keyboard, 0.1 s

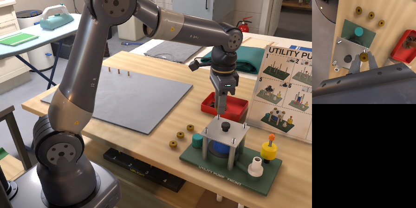R 180 490 756, 0 100 0, -8 0 100, 24. Base. Camera 651, -2 53 85, 100 4 0

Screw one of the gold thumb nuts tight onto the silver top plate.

> f2 x24
